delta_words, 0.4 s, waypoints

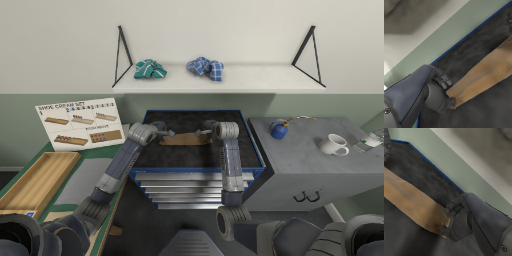R 81 536 467, -7 99 16, -18 -17 97, 31, tips 14 24 123, 22 69 126, 3 69 126, -12 69 122, -28 71 109. L -154 533 455, 5 98 17, -5 17 -98, 29, tips 15 -24 125, 22 -69 126, 4 -68 125, -13 -69 121, -28 -71 110. Base. Head 0 46. Camera 1549, 0 72 70, 100 0 0

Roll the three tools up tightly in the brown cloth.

R left 2 down 29 away 5 tipnear 10 cw 2 tipright 2 close 2t501501501i500499499m501499499r500500500l500500500 L right 1 down 30 away 4 tipnear 10 ccw 3 tipleft 1 close 1t500499500i500500500m500500500r500500500l500500500 B500500500
